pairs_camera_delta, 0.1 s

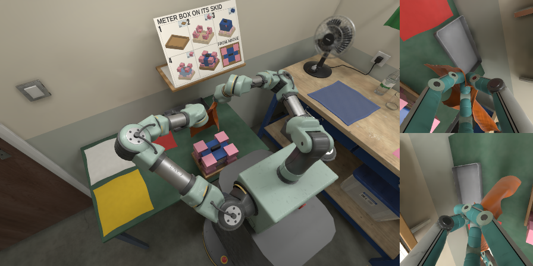R 86 -182 993, -26 4 97, -24 97 -11, 16, tips 0 12 140, 1 -15 142, 22 6 134. L -52 -103 977, -17 -14 97, -42 -88 -20, 1, tips 0 7 148, 7 -6 148, -7 -6 148. Base. Camera 993, 0 -59 -81

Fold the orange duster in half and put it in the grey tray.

R: position x=+0 y=+1 z=+4 rotation rx=+3.6 ry=-0.6 rz=-6.1 grip=+26 thumb thumb_x=+0 thumb_y=+11 thumb_z=-10 index index_x=-31 index_y=-2 index_z=-24 middle middle_x=+3 middle_y=-20 middle_z=-12 | L: position x=+0 y=-1 z=-1 rotation rx=-0.2 ry=-2.1 rz=+0.7 grip=-1 thumb thumb_x=+0 thumb_y=-11 thumb_z=-5 index index_x=-12 index_y=+9 index_z=-8 middle middle_x=+12 middle_y=+9 middle_z=-8 | base forward=+0 left=+0 turn_left=+0.0
